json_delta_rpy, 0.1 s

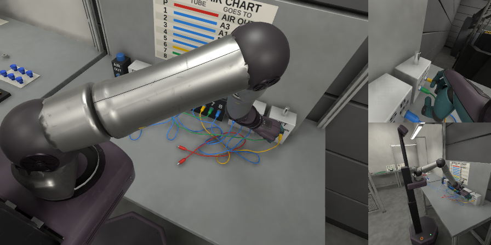R 577 -388 956, 42 -10 -90, 9 -98 15, 14, tips 17 27 106, 17 68 107, 6 43 73, -10 41 63, -22 40 57. Base. Camera -40 -272 1584, 61 23 -76, 42 -90 7

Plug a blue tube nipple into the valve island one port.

{"arm": {"position": {"x": -8.6, "y": 22.1, "z": 3.1}, "rotation": {"roll": 0.4, "pitch": 0.0, "yaw": 2.1}, "grip": 0.15}}
